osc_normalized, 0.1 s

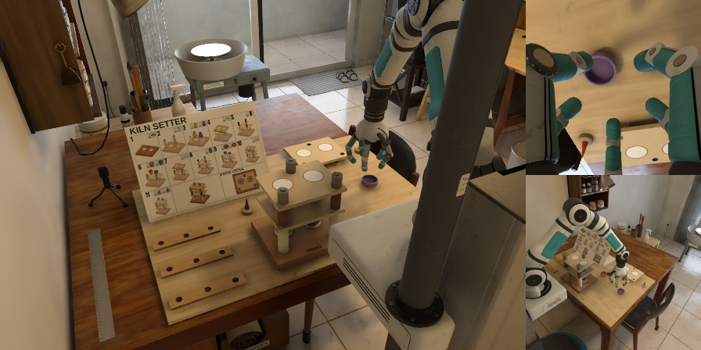R 552 -162 126, 0 0 -100, 91 42 0, 74, tips 0 -45 147, 43 -14 147, 27 37 147, -26 36 146, -42 -14 147. Base. Camera -374 554 860, 77 -29 -57, -38 -93 -4

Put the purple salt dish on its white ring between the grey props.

[0.022, -0.051, -0.037, 0.000, 0.000, 0.000, 0.06, 0.000, 0.000, 0.000, 0.000, 0.000, 0.000, 0.000, 0.000, 0.000, 0.000, 0.000, 0.000, 0.000, 0.000, 0.000, 0.000, 0.000, 0.000]
